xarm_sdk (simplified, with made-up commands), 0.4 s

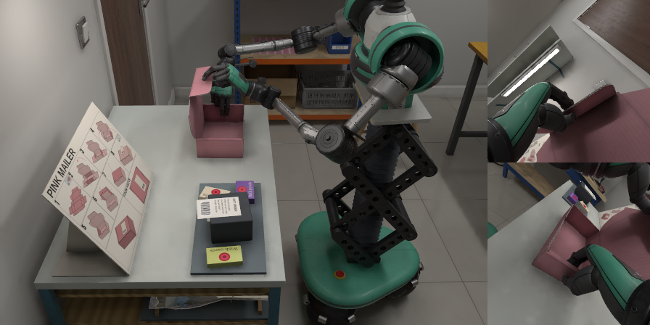R 544 -113 44, 8 4 -100, 7 100 4, 4, tips 15 39 123, 23 57 124, 6 58 123, -11 44 56, -22 42 51. L 596 4 233, 97 -2 -23, -23 0 -97, 1, tips 16 -37 124, 24 -54 125, 7 -54 125, -10 -43 56, -22 -42 51. Base. Camera 481 1403 901, 0 -81 -58, -100 0 0
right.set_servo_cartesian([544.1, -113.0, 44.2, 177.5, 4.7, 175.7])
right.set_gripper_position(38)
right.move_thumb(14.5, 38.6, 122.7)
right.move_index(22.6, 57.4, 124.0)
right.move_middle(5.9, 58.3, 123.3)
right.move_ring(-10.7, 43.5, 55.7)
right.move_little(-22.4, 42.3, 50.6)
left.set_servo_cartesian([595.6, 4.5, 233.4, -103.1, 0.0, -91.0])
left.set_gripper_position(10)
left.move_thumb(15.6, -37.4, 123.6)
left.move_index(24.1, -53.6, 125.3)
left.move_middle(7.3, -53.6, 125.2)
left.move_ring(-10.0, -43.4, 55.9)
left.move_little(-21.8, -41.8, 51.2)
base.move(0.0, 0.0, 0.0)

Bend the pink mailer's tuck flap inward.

right.set_servo_cartesian([540.8, -111.8, 55.1, 177.8, 3.8, 175.8])
right.set_gripper_position(60)
right.move_thumb(14.2, 37.1, 122.1)
right.move_index(22.6, 58.4, 124.0)
right.move_middle(5.9, 59.3, 123.3)
right.move_ring(-10.8, 43.5, 55.9)
right.move_little(-22.1, 42.3, 50.7)
left.set_servo_cartesian([578.1, 4.5, 264.1, -120.3, -0.2, -91.0])
left.set_gripper_position(89)
left.move_thumb(15.6, -31.1, 124.1)
left.move_index(23.6, -60.0, 125.2)
left.move_middle(7.2, -60.0, 124.9)
left.move_ring(-10.2, -43.7, 55.6)
left.move_little(-21.1, -41.0, 52.0)
base.move(0.2, 0.0, 0.0)
